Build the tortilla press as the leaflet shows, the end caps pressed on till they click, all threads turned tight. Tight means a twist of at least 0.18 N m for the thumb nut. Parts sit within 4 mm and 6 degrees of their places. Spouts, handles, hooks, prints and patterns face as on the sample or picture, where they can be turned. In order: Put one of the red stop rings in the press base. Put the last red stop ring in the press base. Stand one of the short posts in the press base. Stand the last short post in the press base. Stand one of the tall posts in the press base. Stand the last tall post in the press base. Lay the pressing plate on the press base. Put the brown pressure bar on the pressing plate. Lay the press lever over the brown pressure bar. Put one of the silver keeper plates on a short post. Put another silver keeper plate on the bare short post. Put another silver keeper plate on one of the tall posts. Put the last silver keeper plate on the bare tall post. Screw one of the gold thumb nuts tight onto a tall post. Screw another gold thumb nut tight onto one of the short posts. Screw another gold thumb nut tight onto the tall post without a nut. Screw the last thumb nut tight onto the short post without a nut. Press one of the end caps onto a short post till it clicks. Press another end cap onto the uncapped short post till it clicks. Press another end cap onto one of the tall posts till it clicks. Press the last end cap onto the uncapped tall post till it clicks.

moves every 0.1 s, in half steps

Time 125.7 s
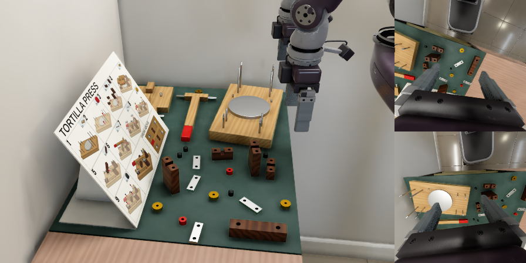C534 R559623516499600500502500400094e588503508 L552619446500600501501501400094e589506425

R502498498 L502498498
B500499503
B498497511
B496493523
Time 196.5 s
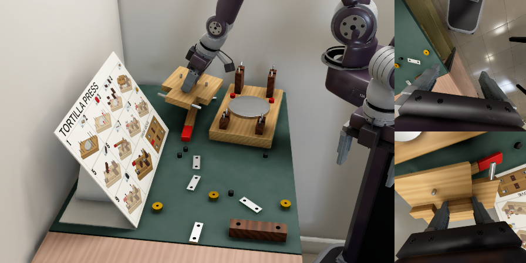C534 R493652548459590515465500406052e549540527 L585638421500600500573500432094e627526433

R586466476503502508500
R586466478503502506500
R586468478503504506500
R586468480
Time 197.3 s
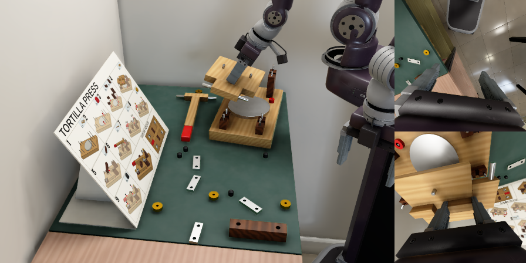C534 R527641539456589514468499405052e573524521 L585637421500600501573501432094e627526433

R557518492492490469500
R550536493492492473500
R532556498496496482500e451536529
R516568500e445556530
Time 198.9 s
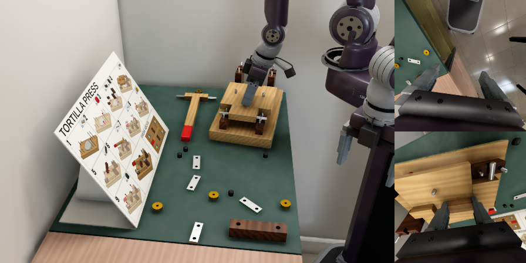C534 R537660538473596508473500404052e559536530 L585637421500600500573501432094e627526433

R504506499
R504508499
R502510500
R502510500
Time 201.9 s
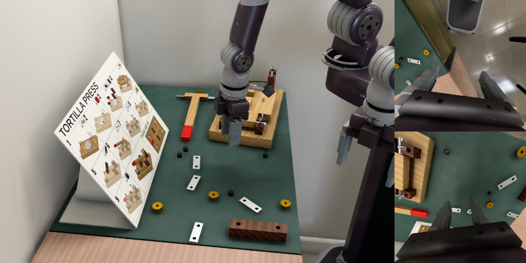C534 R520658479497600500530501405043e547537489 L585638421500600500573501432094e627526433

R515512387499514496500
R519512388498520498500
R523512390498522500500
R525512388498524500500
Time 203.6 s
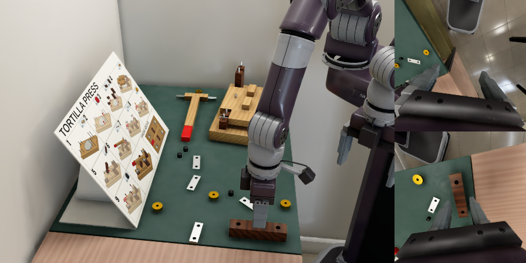C534 R532669420499600500487500401043e557555453 L585637421500600501573501432094e627526433

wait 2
R502508502
R502516502
R502528502
R502534502
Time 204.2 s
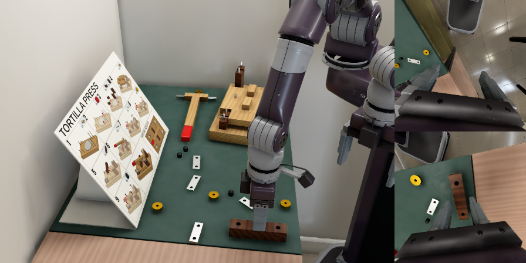C534 R532672420499600500487500401043e556558452 L585637421500600501573501432094e627526433

R503532504
R502522502
hold
hold
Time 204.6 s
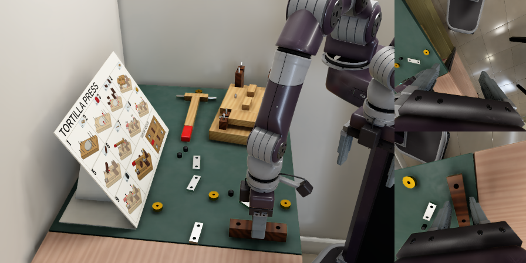C534 R532677420500600500487500401043e555562451 L585637421500600501573501432094e628526433

R502498502
R502498502500502500460
R502498502500502500460
R500498500500500500460
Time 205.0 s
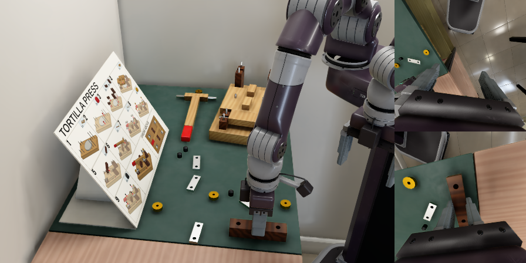C534 R533677420500600500486500401029e556562451 L585637421500600501573501432094e628526433

hold
hold
R502498502
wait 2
R503484504
R503468510500498500500
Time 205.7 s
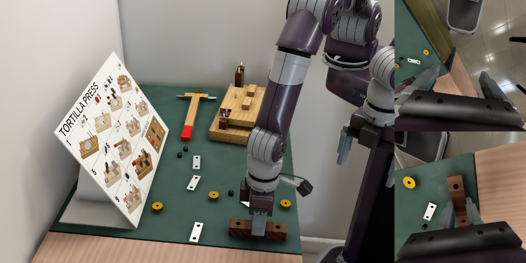C534 R532676421500600500487500401029e556561451 L585637421500600501573501432094e628526433

R503452534500490500500
R505446564500480500500
R506454590500474500500
R508468606502472500500
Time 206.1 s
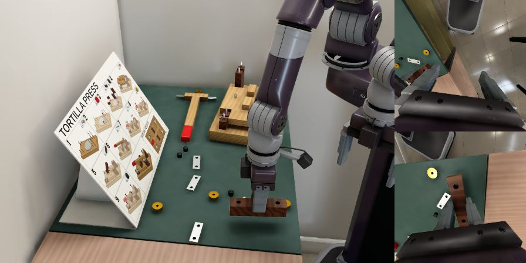C534 R533668429499600499496499400029e556549459 L585637421500600501573501432094e628526433

R509474614502470500500
R508474616502472500500
R508474616502476500500
R510476616502480500500
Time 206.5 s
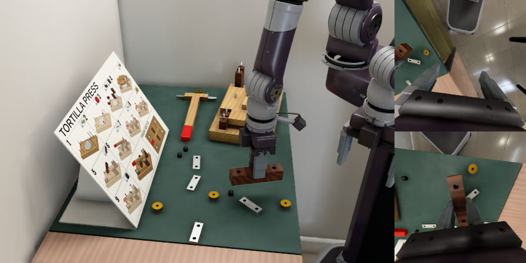C534 R534662455499600499518499402029e555540472 L585637421500600501573501432094e627526433

R509476614
R509476614502498500500
R509476614502510500500
R509476614502518500500
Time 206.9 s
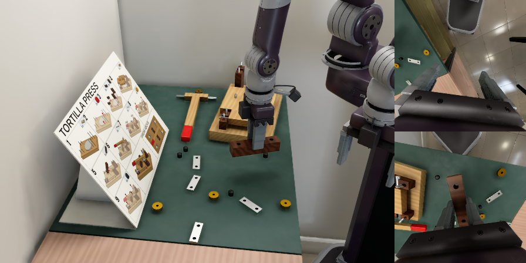C534 R536657479499600499520499402029e554534488 L585637421500600501573501432094e627526433

R510474616502528500500
R507474614502534500500
R507476614504538499500
R509478614504538499500
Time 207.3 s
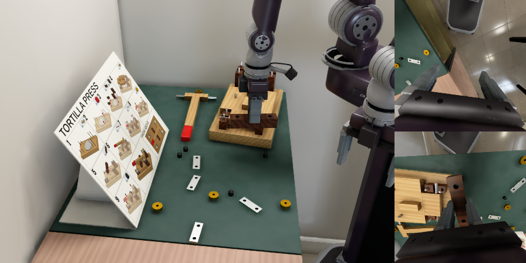C534 R537653502499600499498499400029e556529504 L585637421500600501573501432094e627526433

R509480614502536500500
R509480614502532500500
R510486616502526500500
R508492616504516499500
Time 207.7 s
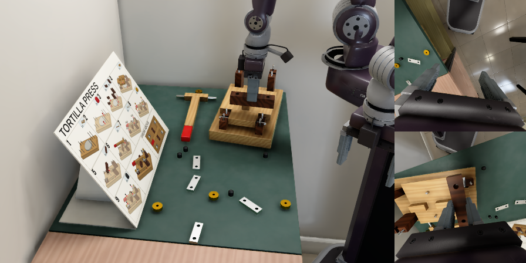C534 R539649525499600499476499403029e560526520 L585637421500600501573501432094e627526433

R509506612504508499500
R507516600
R506520574
R504518544
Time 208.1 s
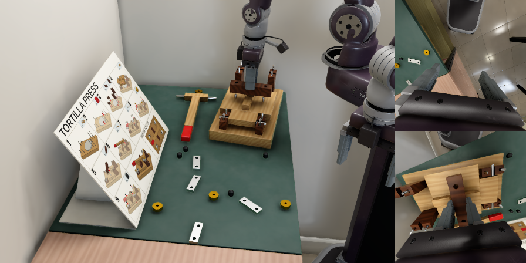C534 R540652546500600500472500404029e560529533 L585637421500600501573501432094e627526433

R505510520
hold
hold
hold
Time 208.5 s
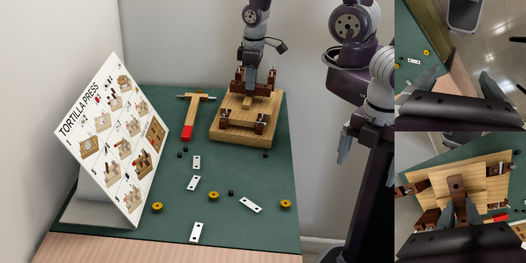C534 R540654548500600501473501404029e559531535 L585637421500600501573501432094e627526433

R500502498
R499506496
R499508496
R502508498
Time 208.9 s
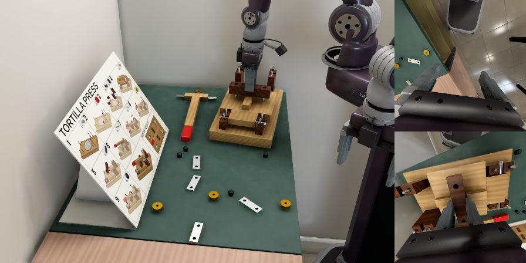C534 R540655548500600501472501404029e558532535 L585637421500600500573501432094e627526433

R502510500
R502510500
R502506500
hold
